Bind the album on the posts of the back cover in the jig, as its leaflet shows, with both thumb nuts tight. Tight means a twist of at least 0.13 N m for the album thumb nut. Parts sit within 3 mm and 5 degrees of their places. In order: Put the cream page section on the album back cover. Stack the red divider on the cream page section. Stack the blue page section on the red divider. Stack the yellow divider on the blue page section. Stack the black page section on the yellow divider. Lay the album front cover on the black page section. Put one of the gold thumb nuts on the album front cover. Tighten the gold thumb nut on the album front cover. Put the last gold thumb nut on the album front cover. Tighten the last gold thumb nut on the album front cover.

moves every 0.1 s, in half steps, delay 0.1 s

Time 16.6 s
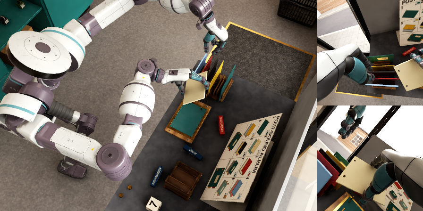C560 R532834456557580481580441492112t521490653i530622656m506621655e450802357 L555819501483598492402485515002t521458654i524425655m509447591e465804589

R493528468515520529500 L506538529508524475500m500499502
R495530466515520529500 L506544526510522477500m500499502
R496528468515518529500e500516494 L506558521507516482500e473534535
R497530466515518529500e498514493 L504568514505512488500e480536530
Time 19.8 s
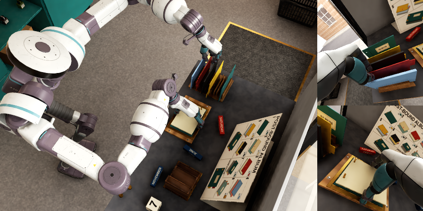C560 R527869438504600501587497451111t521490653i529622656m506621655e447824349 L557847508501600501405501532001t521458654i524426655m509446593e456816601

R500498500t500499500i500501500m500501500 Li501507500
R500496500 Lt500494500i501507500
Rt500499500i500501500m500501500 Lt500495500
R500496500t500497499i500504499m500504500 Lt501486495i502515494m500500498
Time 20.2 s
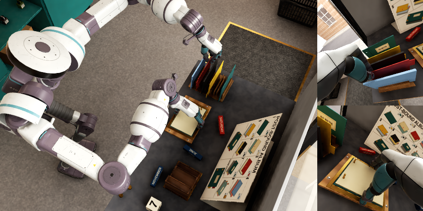C560 R527868438504600501587497451114t521489653i529623656m506623655e447824349 L557847508501600501405501532000t521452654i525432656m509446593e456816601

Rt500494498i500509496m500510499 Lt503473488i505528487m500501496
R500496500t500491496i501513494m500512497 Lt505463481i508538479
R500494500t500489495i501514493m500512495 L500496500m500500496
R500478500i501509495 L500478500t505464482m500500496
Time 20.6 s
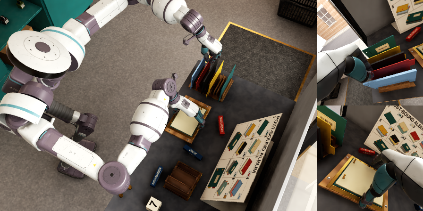C560 R527867438504600501587497451119t521480649i530636650m506635652e447824349 L557847508501600501405501532000t521450653i525434655m509447589e456816601

R499458502498500499500t500497497i500503498 L500456500m500500496
R493428505495496493500t500500499e500458500 L500434500m500500496e508482488
R484412510492492488500i500499501e497446497 L499420502e510478485
R477410515489486480500e492446493 L499406502m500500496e514468483
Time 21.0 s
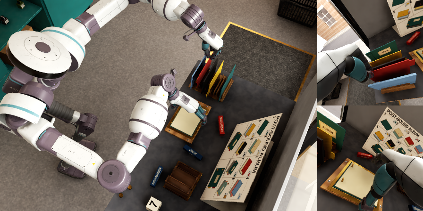C560 R525854439508600498588492454119t521477647i530639648m506639650e447816349 L557835508501600501405501532000t521450653i525434655m509446584e457812600

R472422521485484474500e491450495 L498392499e515462476
R469428521484482473500 L498388493500496503500t506464482m500499497e520458470
R469430521484482473500 L495398490499492507500e522454466
R470428519484482473500 L491434479494486516500e523462464
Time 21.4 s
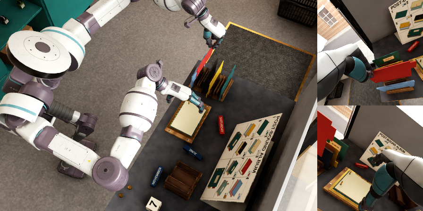C560 R520838442528595490589470467119t521477647i530639649m506639650e445806348 L556813507499600500404499529000t521449653i525434655m509446580e461804594

R470428519482482472500 L488470468492480522500m500499498e527478463
R472428521482482472500 L486500464491476526500
R473430519484482473500 L484508463489474528500
R472432518484482473500e482456493 L485512466491474529500
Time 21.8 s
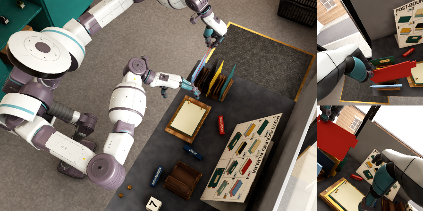C560 R515823446549586483584449483119t521477647i530639649m506639650e443797347 L553810500483598491402484514000t521449653i525434655m509445578e466800587

R470430519484482473500e479452490 L483510464491474526500
R470428519484482473500e479456490 L483508464491474526500
R472432521484482473500e481464492 L483510464491474526500
R482444527484482470500e487470497 L485508466491474526500
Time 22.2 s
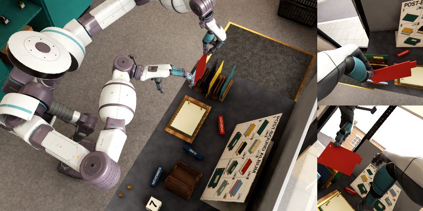C560 R509807450567572482573432501119t521477647i530639649m506639650e438788345 L548811492467592479406466498000t521449653i525434655m509445578e470799582

R496464536485482471500e498482509 L483512467491476526500
R522498551485484474500e518498526 L488510474492480522500
R547532564487486478500e537520543 L492508482494486516500
R562558569489488482500e546534550 L497504492
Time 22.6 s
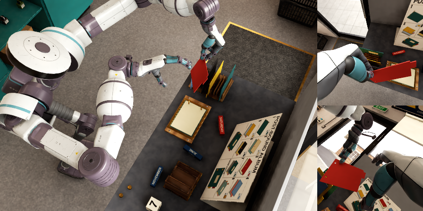C560 R513805460581556483558420516119t521477647i530639649m506639650e442787350 L545813486457585468414452487000t521449653i525434655m509445578e472799578

R566562565492490485500e545538552 L500502497497498503500
R562556545494492489500e534536540
R557546523497494492500e521534518
R550534503e512528508
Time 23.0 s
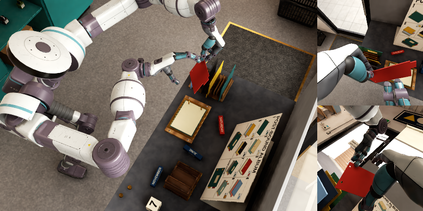C560 R526815470586548485551417523119t521477647i530639649m506639650e449794359 L545814485457584467414450486000t521449653i525434655m509445578e472800578

R539526494e506522500
R522514495e503514500
Re500504497 Lt508464482
hold
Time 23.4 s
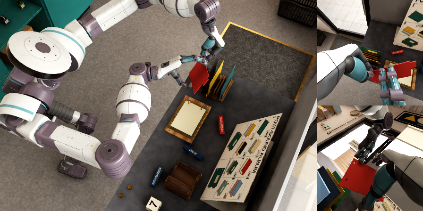C560 R532819470587548485550417523119t521477647i530639649m506639650e450796359 L545814485457584467414450486000t521449653i525434655m509445578e472800578

R498500499
hold
hold
L503500500
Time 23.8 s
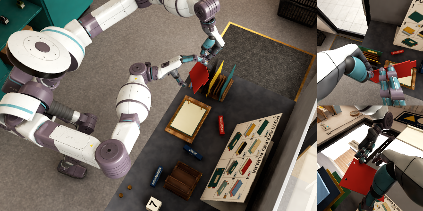C560 R531819469587548486550417523119t521477647i530639649m506639650e449796359 L545813485457584467414450486000t521450653i525434655m509445578e472799578

R501502498
L500500500
R500500500
hold
hold
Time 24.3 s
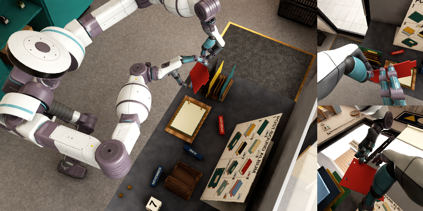C560 R532819469587548486550417523119t521477647i530639649m506639650e449796359 L545814485457584467414450486000t521450653i525434655m509445578e472799578

R508500497496496502500t500503502i500496502m500496502
R516500493492492503500t500505503i500494503m500495503
R523500491490490502500t500506503i500495503m500495503
R522500493490490502500t500505503i500496503m500495503
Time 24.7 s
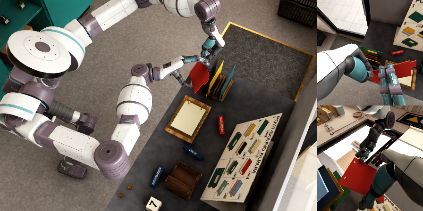C560 R534819469587548487550418529119t521481649i530634651m506635652e448795356 L545814485457584467414450486000t521450653i525434655m509445578e472799578

R515500495493492502500t500504502i500496502m500495502
R504498498t500504502i500494502m500495501
Rt500506502i500495502m500495501
Ri500498501m500495500
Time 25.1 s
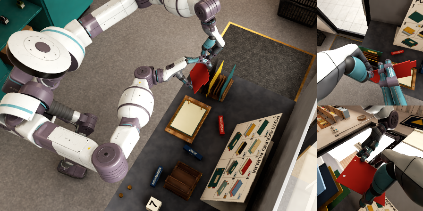C560 R536819468587549488549420534119t521486652i530628654m506628654e447795355 L545814485457584467414450486000t521450653i525434655m509445578e472799578

Rt500504501i500497501m500495500
Rt500499500i500495501m500495500
Rt501498499i500496500m500495500
Ri500497499m500495500
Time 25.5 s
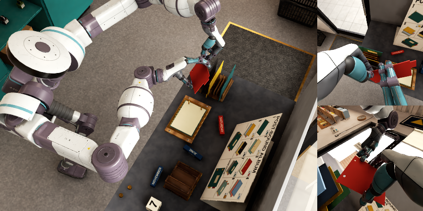C560 R536819468587549489549420534115t521487652i530623655m506622654e447795354 L545814485457584467414450486000t521450653i525434655m509445578e472799578

Ri500497499m500495500
Ri500496500m500499500
Ri500494500
Rt499506502i500498500m500499500
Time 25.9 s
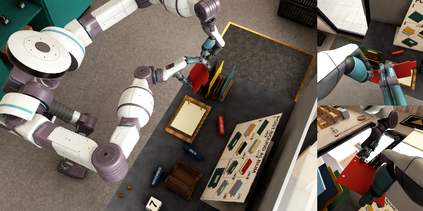C560 R536819468587549489549420534113t522486651i530619654m506620654e447795354 L545814485457584467414450486000t521450653i525434655m509445578e472799578

Rt499513503i500497501m500498500
Rt500517503i500494501m500496500
Rt501518503i500490501m500495500
Rt501515503m500493500
hold
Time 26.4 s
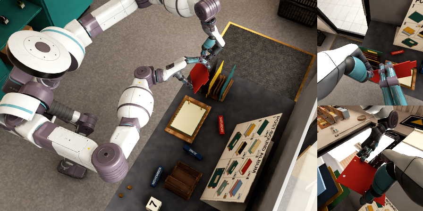C560 R536819468587549488549420534109t521490652i530619654m506620654e447795354 L545813485457584467414450486000t521450653i525434655m509445578e472799578

R499498502
Rm500494500
hold
hold
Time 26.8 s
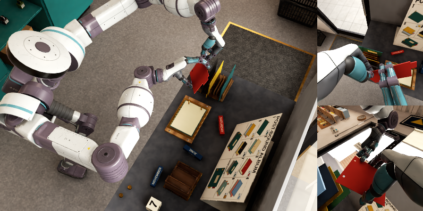C560 R536819468587549488550420534110t521489652i530619654m506619654e447795355 L545813485457584467414450486000t521450653i525434655m509445578e472799578

Rt500508502i500495501m500497500
Rt500501500i500499500m500500501
Rt500499500i500501500m500501500
hold
Ri500501500m500501499
Rt501500500i500501500m500502500
Rt501497499i500505500m500505500
Rt501494498i500508500m500509501
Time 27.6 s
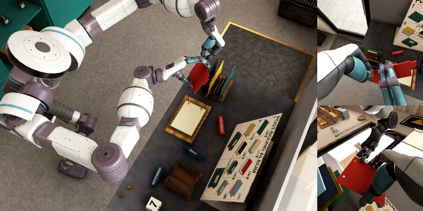C560 R536819468587549488549420534115t521486652i530621654m506622654e447795355 L545814485457584467414450486000t521450653i525434655m509445578e472799578

Rt500492496i500511497m500511498
Rt499491495i500510495m500511496
Rt499493495i500511494m500510495
Rt500497498i500508496m500506497 Lt509464482i508537480
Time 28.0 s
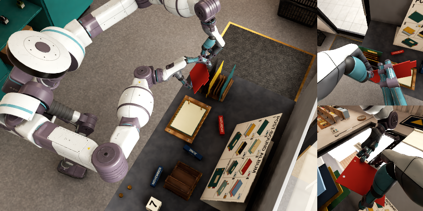C560 R536819468587549489549420534119t521477647i530634652m506635652e447795355 L545814485457584467414450486000t521450653i525434655m509445578e472799578

Rt502500500i500503498
Rt502502501
R493498502501500498500t501501501e499492502
R482492503500502497500t499501500
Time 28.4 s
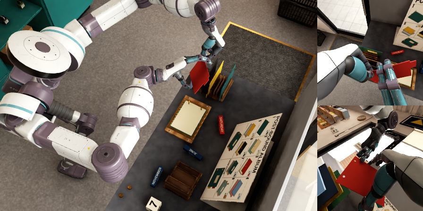C560 R536819468587549489549420534119t523477647i530639648m506639650e447794355 L545814485457584467414450486000t522450653i525434655m509445578e472799578

R479490503500502497500
R487494502
Rt499500500
hold
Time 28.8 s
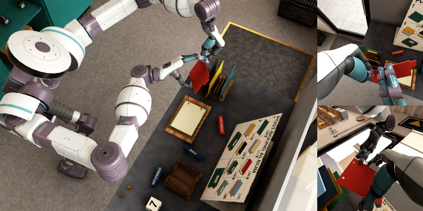C560 R533817469587547488548419533119t522478647i530639648m506639650e447793355 L545813485457584467414450486000t522450653i525434655m509445578e472799578

hold
hold
R513508498500498500500t500502501i500498501m500498501
R524514494500496500500t500505503i500495503m500495503
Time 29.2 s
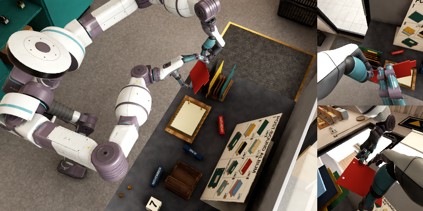C560 R534818469587547488548419533119t521478647i530638648m506639650e447794355 L545813485457584467414450486000t522450653i525434655m509445578e472799578

R521514494m500495503
R508504497t500504503i500495503m500495503
Rt500504502i500495503m500495502
Rt500505502i500495502m500495501
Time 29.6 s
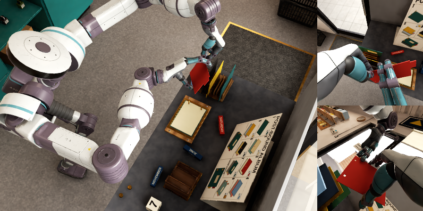C560 R536820468587547489548419534119t521483651i530633652m506632654e447796354 L545814485457584467414450486000t522450653i525434655m509445578e472799578

Rt500506502i500494502m500495501
hold
Rt500503501m500495501
Ri500496501m500495500
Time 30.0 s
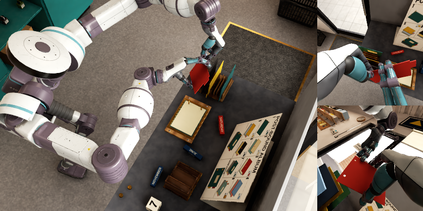C560 R536819468587547489548419534118t521488652i530627654m506627655e447796354 L545814485457584467414450486000t522450653i525434655m509445578e472799578

Rt500497499i500493500m500495500
Rt500497499i500494500m500495500
Ri500501500m500495500
Rm500495500
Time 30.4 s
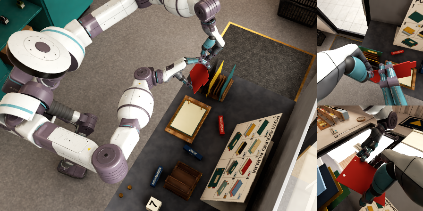C560 R536819468587547489548419534115t521486652i530622654m506620655e447796354 L545814485457584467414450486000t522450653i525434655m509445578e472799578

Ri500498500m500501500
Rt500505501i500494500m500499500
Rt500510503i500492501m500498500
Rt500512503i500492501m500496500
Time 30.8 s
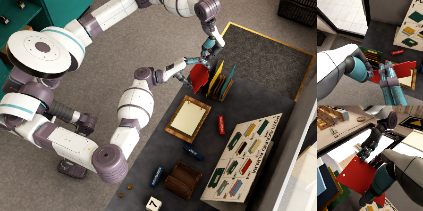C560 R536819468587547489548419534112t521488652i530620655m506620654e447796354 L545814485457584467414450486000t522450653i525434655m509445578e472799578

hold
Rt500513503i500489501m500492500
hold
hold
Rm500494500
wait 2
R500500500 Lt505481493i504520492
L502498501t499500500i500501500
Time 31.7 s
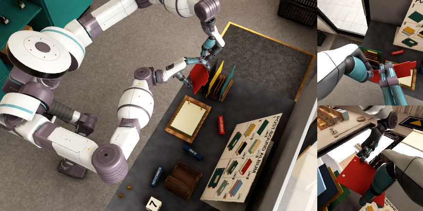C560 R536819468587547489548419534110t521488652i530618655m506618654e447796354 L545814485457584467414450486000t522450653i527434655m509445578e472799578

R502498501 L502496501t499501500i498500500
L501496498i495500499
R502496501 L502496501t500500499i498500499
Lt501500499i500499499
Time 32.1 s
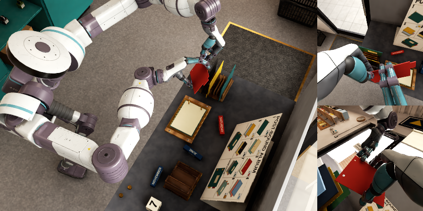C560 R536819468587547489548419534110t521487652i530618655m506618654e447795354 L545813485457584467414450486000t521452653i525432655m509445578e472799578

R502496501 L502496501t501504499i499495499m500500501
Re499492502 L503494503t501508500i499492499m500500502
R500500500 L509482505t500507501i499493500m500501508
R498502499500500503500 L515472513501500498500t500503501m500501506
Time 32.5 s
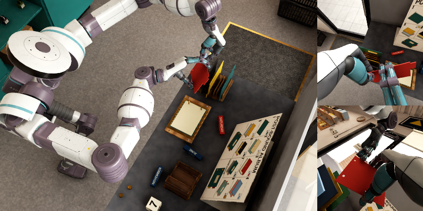C560 R537819468587547489548419534110t521487652i530618655m506618654e447795354 L546811486457584467414450486003t522459653i524425654m509445581e473798577

R497508492502504507500 L520468525504506493500i500500501m500501509
R493514486506508511500 L520480535505514485500t500499500
R491524479513514519500e501506498 L513502537507520480500i500501500m500500506e486510525
R491530474515518526500e502504501 L501526535510522477500e480520538
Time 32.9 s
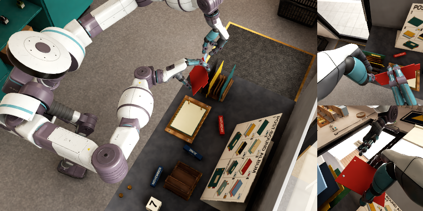C560 R535822465583555487556422527110t521487652i530618655m506618654e447796354 L550807492462588473409458492003t522459653i524425655m509446591e471797579

R494532471515520529500e500506500 L497538534511524475500e478528544
R493530468515522529500e503510500 L497536534509524474500
R493530468515522529500e503510500 L497536534509524474500
R492530469516522527500e503510500 L497534534509524474500m500500501
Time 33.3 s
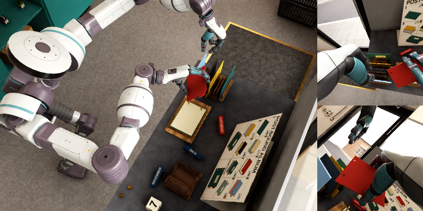C560 R533829459567572483574433510110t521487652i530618655m506618654e447798354 L550815500475596486403476506003t522459653i524425655m509446592e466802588

R492530469516520527500e501512496 L497534534511524475500
R493530468515520529500e500512494 L497538534511524475500
R493532468516520530500e501512498 L497540534510524477500
R494530471516522530500 L495544533508524475500
